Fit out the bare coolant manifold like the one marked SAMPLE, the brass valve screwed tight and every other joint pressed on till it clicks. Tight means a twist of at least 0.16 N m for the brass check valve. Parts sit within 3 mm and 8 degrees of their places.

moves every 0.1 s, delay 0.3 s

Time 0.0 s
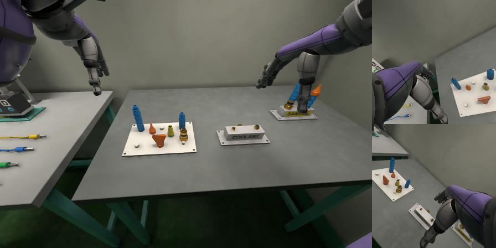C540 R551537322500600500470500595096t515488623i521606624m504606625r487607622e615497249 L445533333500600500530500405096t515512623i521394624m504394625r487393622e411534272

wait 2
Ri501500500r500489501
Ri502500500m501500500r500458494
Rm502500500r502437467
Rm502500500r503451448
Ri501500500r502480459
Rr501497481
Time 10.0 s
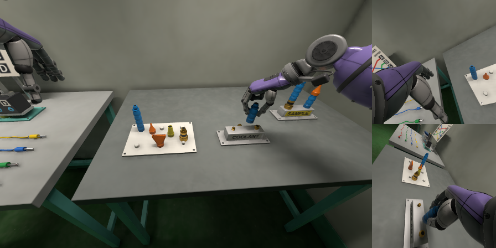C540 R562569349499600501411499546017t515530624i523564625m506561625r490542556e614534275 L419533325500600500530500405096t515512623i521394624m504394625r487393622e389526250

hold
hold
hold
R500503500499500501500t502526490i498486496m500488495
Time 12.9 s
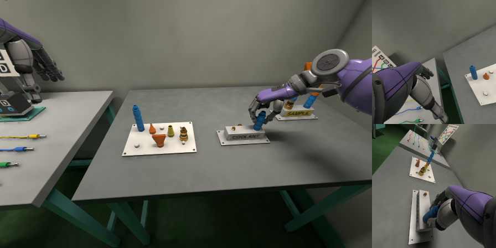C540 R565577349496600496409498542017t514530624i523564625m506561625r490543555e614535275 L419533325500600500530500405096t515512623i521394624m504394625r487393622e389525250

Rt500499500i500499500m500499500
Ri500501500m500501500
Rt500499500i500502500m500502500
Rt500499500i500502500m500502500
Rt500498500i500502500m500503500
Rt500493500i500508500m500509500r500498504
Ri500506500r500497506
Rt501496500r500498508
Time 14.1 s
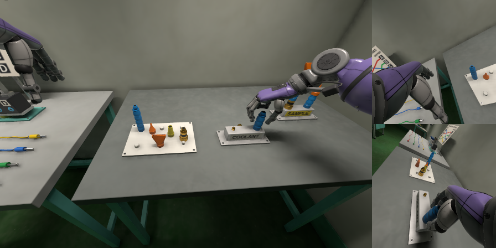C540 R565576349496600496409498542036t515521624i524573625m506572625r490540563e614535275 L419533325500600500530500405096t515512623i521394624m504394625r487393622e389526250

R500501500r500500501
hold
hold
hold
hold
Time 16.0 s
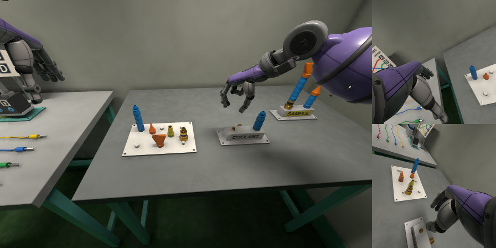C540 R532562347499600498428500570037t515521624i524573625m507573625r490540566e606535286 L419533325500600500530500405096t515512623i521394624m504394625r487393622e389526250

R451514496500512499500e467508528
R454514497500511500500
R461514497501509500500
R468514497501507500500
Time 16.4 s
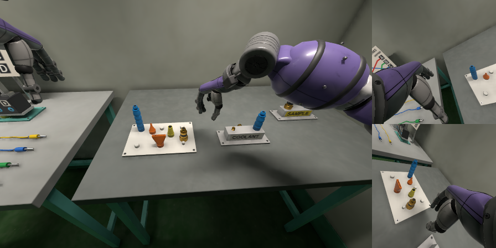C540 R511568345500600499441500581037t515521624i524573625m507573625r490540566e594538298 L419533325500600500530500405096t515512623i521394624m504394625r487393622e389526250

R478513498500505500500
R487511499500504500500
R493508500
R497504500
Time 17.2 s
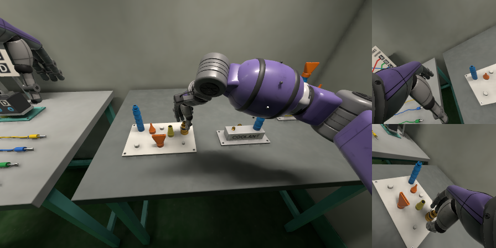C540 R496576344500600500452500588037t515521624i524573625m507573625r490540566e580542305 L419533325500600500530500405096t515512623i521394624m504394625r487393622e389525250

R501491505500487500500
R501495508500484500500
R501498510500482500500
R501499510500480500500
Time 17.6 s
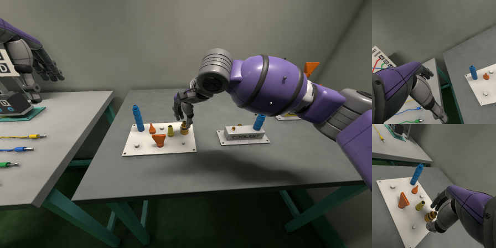C540 R496573345500600500440500580037t515521624i524573625m507573625r490540566e581541305 L419533325500600500530500405096t515512623i521394624m504394625r487393622e389525250

R501500510500480500500
R501500511500480500500
R501501510500482500500
R501502509501483500500e496499502
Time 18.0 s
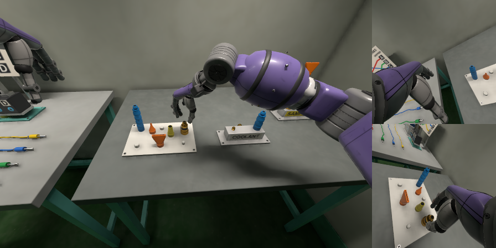C540 R497573349500600500423500564037t515521624i524573625m507573625r490540566e582541304 L419533325500600500530500405096t515512623i521394624m504394625r487393622e389525250

R500505506500486500500e496499502
R500506504500488500500
R500507503500491500500
R500506502500494500500
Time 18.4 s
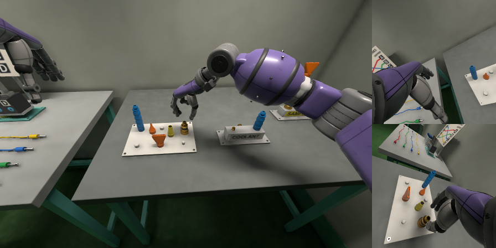C540 R497574353500600500409500542037t515521624i524573625m507573625r490540566e580541305 L419533325500600500530500405096t515512623i521394624m504394625r487393622e389526250

hold
hold
hold
R500508500
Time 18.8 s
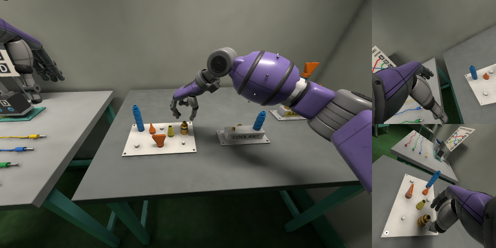C540 R497576353500600500406500535037t515521624i524573625m507573625r490540566e579542306 L419533325500600500530500405096t515512623i521394624m504394625r487393622e389526250

R500516500
R500522500
R500521500
R500518500
R500512500
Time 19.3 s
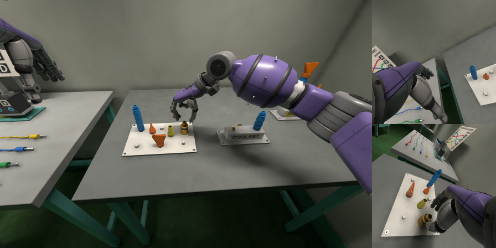C540 R497580353500600500406500535037t515521624i524573625m507573625r490540566e580545305 L419533325500600500530500405096t515512623i521394624m504394625r487393622e389526250

R500507500
hold
hold
hold
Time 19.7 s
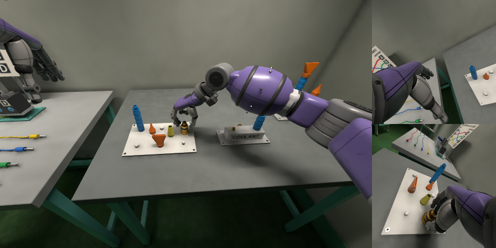C540 R497586353500600500406500535037t515521624i524573625m507573625r490540566e580547305 L419533325500600500530500405096t515512623i521394624m504394625r487393622e389526250

Rt500505500i500496500m500495500
hold
Rt500505500i500496500m500495500
Rt500504500i500496500m500495500
Rt500504500i500496500m500495500
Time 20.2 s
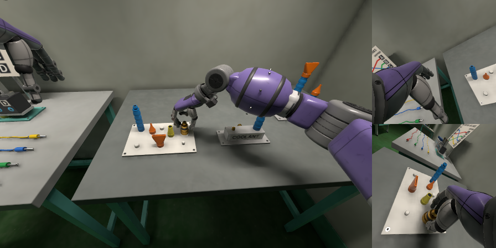C540 R497587353500600500406500535030t515524624i524570625m507569625r490540566e580547305 L419533325500600500530500405096t515512623i521394624m504394625r487393622e389526250

Rt500504500i500496500m500495500
Rt500499500i500496500m500499500
Rt500499500i500495500
Rt500508498i499497499m499495498r500500499
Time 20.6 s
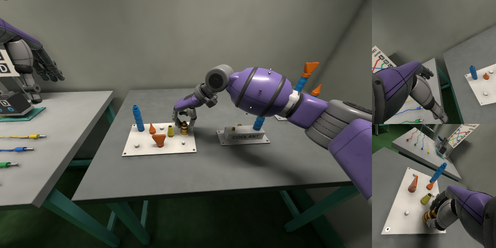C540 R497587353500600500406500535021t515528625i524565625m507564626r490540566e580547305 L419533325500600500530500405096t515512623i521394624m504394625r487393622e389526250

Rt501518495i499495498m499492497r500500497
hold
Ri499494498m500493497r500500497
Rr500500497
Rm500492497
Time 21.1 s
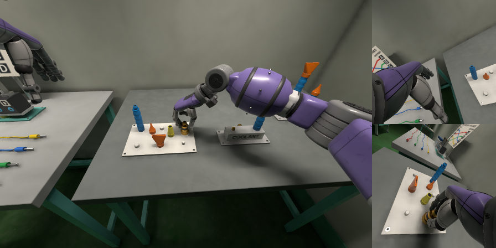C540 R497587353500600500406500535019t515529624i524564625m506563625r490540564e580547305 L419533325500600500530500405096t515512623i521394624m504394625r487393622e389526250

Rt501516495i499493498r500500497
hold
Rt501517495r500501497
R500494500
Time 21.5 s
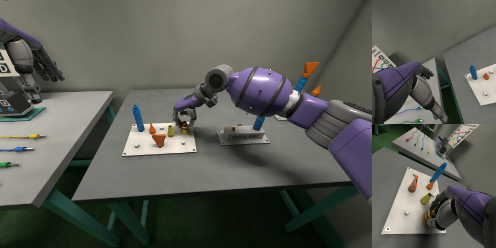C540 R497587353500600500406500535018t515530624i523564625m506563625r490540561e580547305 L419533325500600500530500405096t515512623i521394624m504394625r487393622e389526250

R500483500500499500500t502518495i499492498m500491497r500501498
R509475499500497500500t502519494m500490496r500501498
R525476497500494500500t502520494i499491497r500501499
R540481495500492500500t502520493i498490496m499489495r500501499
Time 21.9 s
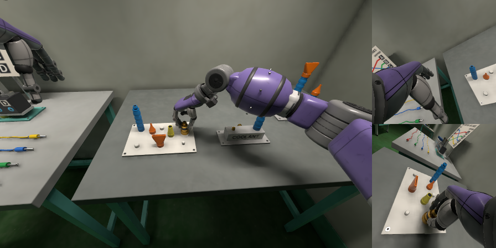C540 R497585353500600500406500535018t515530624i524564625m506563625r490541557e580546305 L419533325500600500530500405096t515512623i521394624m504394625r487393622e389526250

R548484494500491500500i498490497e531490483
R551487493500491500500e531490481
R551487493500491500500e529491480
R550488493499491500500e525492481
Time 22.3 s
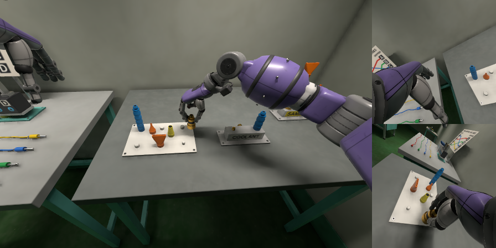C540 R508577352500600500404500526018t515530624i524564625m506563625r490543556e589543300 L419533325500600500530500405096t515512623i521394624m504394625r487393622e389526250

R546490494499491500500
R539492495499492500500
R533496496499494500500
R524500497500496499500
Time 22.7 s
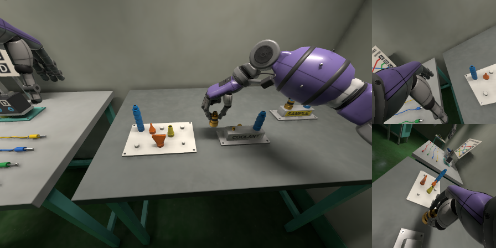C540 R531571349500600501401500512017t515531624i524564625m506563625r490543556e599539293 L419533325500600500530500405096t515512623i521394624m504394625r487393622e389526250

R517504498500497499500
R509504499
R504503500
hold
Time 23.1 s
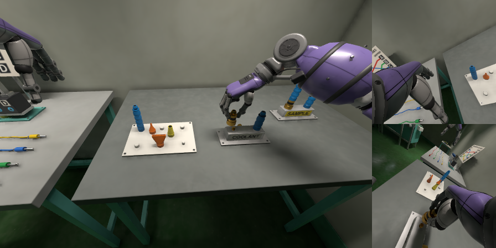C540 R541570347500600501400500506017t515531624i524564625m506563625r490543556e603538289 L419533325500600500530500405096t515512623i521394624m504394625r487393622e389525250

Rt501520494
hold
R500499500500499500500
hold
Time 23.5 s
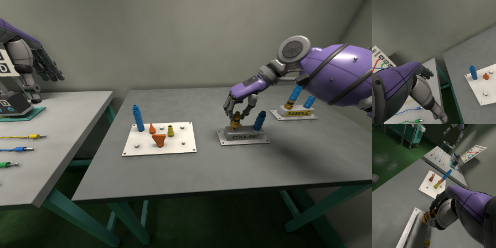C540 R543571347500600500400500505017t515531624i524564625m506563625r490543556e604538288 L419533325500600500530500405096t515512623i521394624m504394625r487393622e389525250

hold
hold
R500503500
R501506500
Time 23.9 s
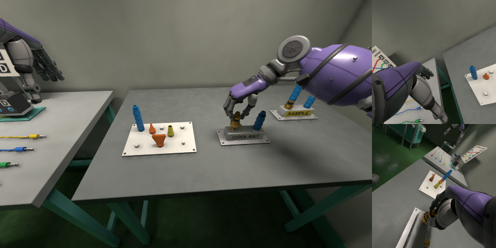C540 R543571347500600500400500504018t515531624i524564625m506563625r490543556e603539288 L419533325500600500530500405096t515512623i521394624m504394625r487393622e389525250

R501508500
R500507500
R500506500
R500505500
R500504500
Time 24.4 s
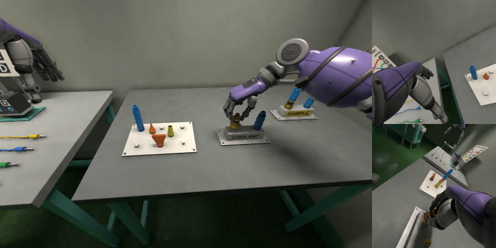C540 R543574347500600500400500504018t515531624i524564625m506563625r490543556e604539288 L419533325500600500530500405096t515512623i521394624m504394625r487393622e389525250

R500503500500501500500
R500502500500505500500
R500502500500511500500
R500502500500520500500
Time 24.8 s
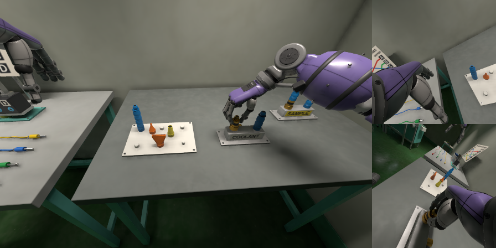C540 R543576347500600500400500504017t515530624i524564625m505562625r490543556e604540288 L419533325500600500530500405096t515512623i521394624m504394625r487393622e389525250

R500502500500530500500
R500502500500541500500
R501502500500549500500
R501502500500552500500
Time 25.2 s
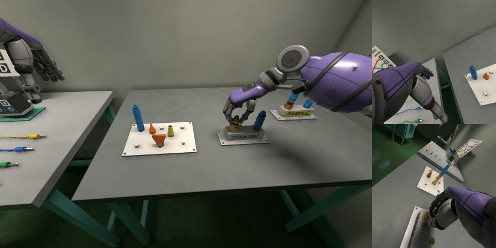C540 R543576347500600500405500530017t514530624i524564625m506562625r490543556e608538283 L419533325500600500530500405096t515512623i521394624m504394625r487393622e389526250

R500502500501550500500
R500502501501551500500e495499507
R501502501501555500500
R501502501500558501500
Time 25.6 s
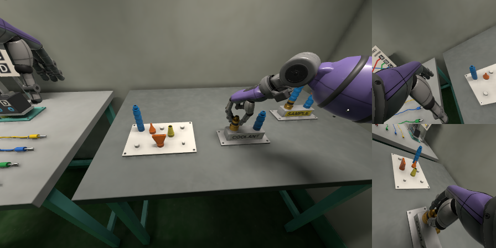C540 R543576347501600500445501584017t514531624i524564625m505562625r490543556e612536278 L419533325500600500530500405096t515512623i521394624m504394625r487393622e389526250

R501502501501559500500
R501501501501553500500t502520493i498489497m501491497
R501501501501543499500e469509529
R501501501500536499500
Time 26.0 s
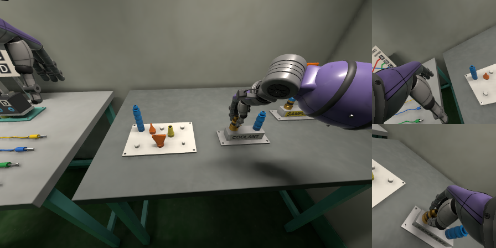C540 R543576347499600500511500599017t514530624i524563625m505562625r490543556e604540288 L419534325500600500530500405096t515512623i521394624m504394625r487393622e389526251

R500502501499533499500e477490521
R500502500499534500500e480468519
R501502500500535500500e480455517
R501502500500537499500t505521493i498491496e478458515
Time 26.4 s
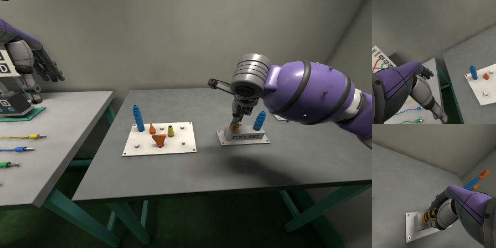C540 R543576347500600500568500573017t513530624i524562625m507562625r490543556e593541298 L419533325500600500530500405096t515512623i521394624m504394625r487393622e389526250

R501502500500542499500e472462515
R502502500500551500500e466465514 Le500498500
R502501501500557500500e465470512
R501501500500556500500e469482510
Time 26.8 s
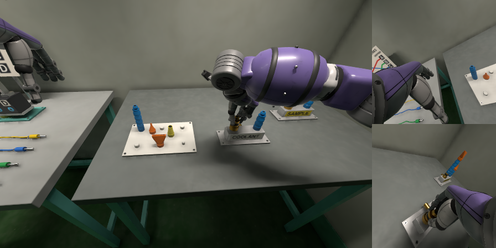C540 R543576347500600501593500537017t513530624i524562625m507562625r490543556e584524304 L419533325500600500530500405096t515512623i521394624m504394625r487393622e389525251

R501501500499546500500e473482507
R500502499499530500500t506522493e474470501
R501502500500519500500e471461497
R502501500500514500500e476469496
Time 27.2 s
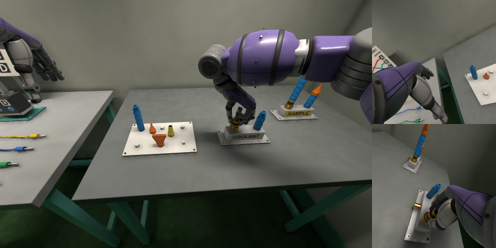C540 R543576347500600501592500462017t513529624i524562624m507562625r490543556e571514308 L419533325500600500530500405096t515512623i521394624m504394625r487393622e389525250

R502501501500508500500
hold
hold
hold
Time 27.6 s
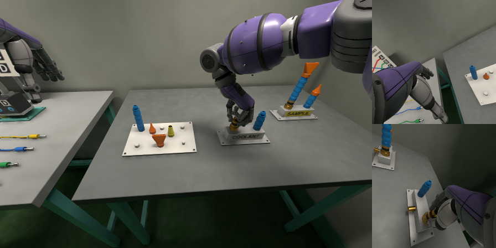C540 R543576347500600500579500439018t514529624i524562624m507562625r490543556e563502307 L419533325500600500530500405096t515512623i521394624m504394625r487393622e389525250

R502501500500498499500t503514496i499495498m499495498
R502500500500495499500t501502500i500499500m500499500
R502500500500487500500t500499500i500501500m500501500e508502499
R501500501500478500500t500499500i500502500m501502500e514505498
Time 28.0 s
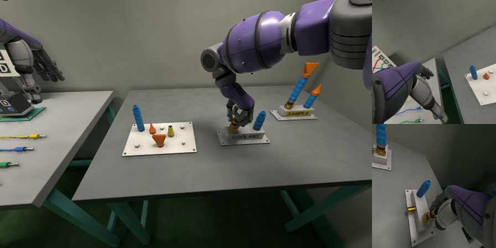C540 R543576347500600500579500438018t514529624i524562624m507562625r490543556e562502307 L419533325500600500530500405096t515512623i521394624m504394625r487393622e389525250

R501501501500463500500t500499500i500503500m500502500e520504496
R500500500500452500500t500499499i500503500m500503500e527504493
R499500499500445500500t500497499i500504500m500506500r500499503e535507490
R499500500500443500500i500503501r500498506e541515488
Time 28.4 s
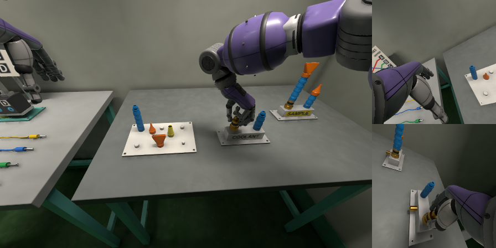C540 R543576347500600500594500465024t514525625i524564624m507564625r490543556e567503306 L419533325500600500530500405096t515512623i521394624m504394625r487393622e389525250

R500500500500444500500t501499500i500503501r500497506e545519484
R500500500500445500500r500499506e546521480
R500500500500445500500m499500500r500500504e547524475
R500500500500444500500r500500503e548530470
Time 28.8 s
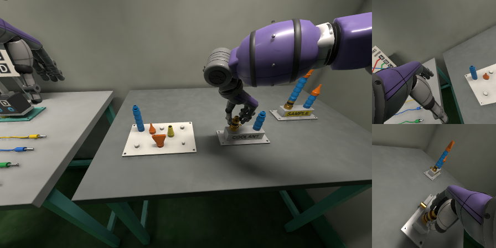C540 R543576347500600500591500542031t514523624i524569625m507569625r490540561e583508301 L419533325500600500530500405096t515512623i521394624m504394625r487393622e389525250

R501501500500444500500
R501500500500445500500r500500501
R500500500500446500500
R500501500500446501500
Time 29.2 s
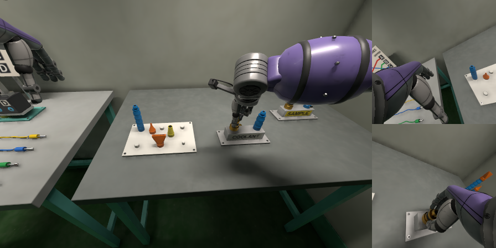C540 R543576347501600500534500594031t515523624i524569625m506570625r490540565e602519290 L419533325500600500530500405096t515512623i521394624m504394625r487393622e389525250

R501501501500448501500
R501500501500452501500e508504487
R500500501499454501500
R500500501499454501500
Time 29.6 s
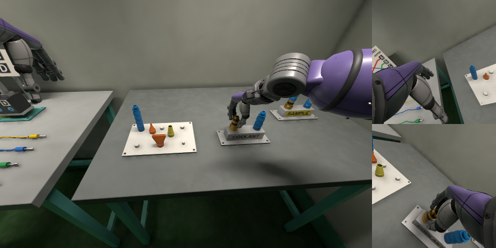C540 R543576347502600500460500591031t515523624i524569625m506570625r490540566e612525278 L419533325500600500530500405096t515512623i521394624m504394625r487393622e389525250

R500501501499455501500
R500500501500452501500
R500500501500448500500
R499500500500445500500
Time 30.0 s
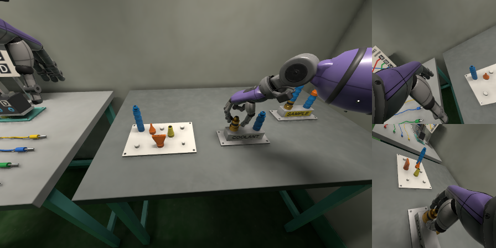C540 R543576347501600500413501549031t515523624i524569625m506570625r490540566e611525280 L419534325500600500530500405096t515512623i521394624m504394625r487393622e389525250

R499500500499445500500
R499500500499443500500e458498539
R500500501500444499500
R500500500500443499500e452493533
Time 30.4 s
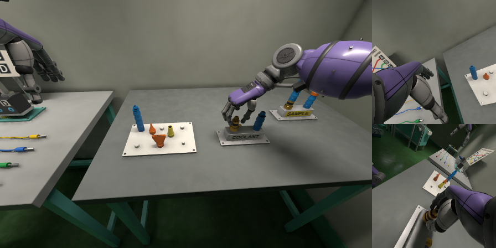C540 R543576347500600501403500476031t515523624i524569625m506570625r490540566e600525292 L419534325500600500530500405096t515512623i521394624m504394625r487393622e389525250

R500500500500445498500
R500499500500457498500
R500501500500473498500
R501500500500487499500
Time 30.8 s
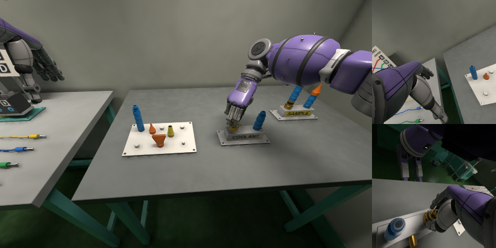C540 R543576347499600501448500414031t515523624i524569625m506570625r490540566e582523305 L419533325500600500530500405096t515512623i521394624m504394625r487393622e389525250

hold
hold
R500500500500500499500
Rt500502500i500498500m500498500
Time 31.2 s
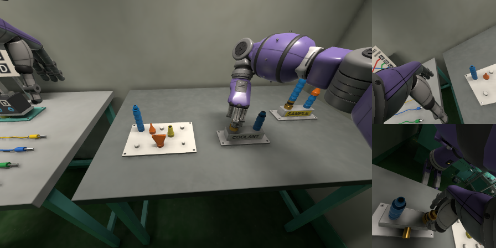C540 R543576347499600500472500404031t515523624i524569625m506570625r490540566e577523307 L419533325500600500530500405096t515512623i521394624m504394625r487393622e389525250

Rt500505500i500495500m500495500
R500501500500501500500i500495500
R500501500500503500500t500504500i500495500m500495500
R501500500500505500500t500504500i500495500m500495500
